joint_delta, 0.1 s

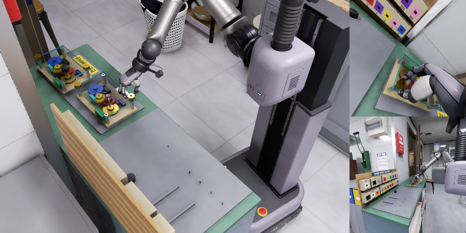R joints 164 47 -8 121 -112 -22 77, 474 -294 88, 3 4 -100, 99 -15 2, 18, tips 11 23 104, 21 54 106, 6 52 105, -8 36 47. Torso joints 657. Base. Camera 845 649 1054, -35 -58 -74, -85 52 0

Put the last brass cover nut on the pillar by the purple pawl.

R479508546510480398622485t506521494i497485494m500494498r500500500 B500500500
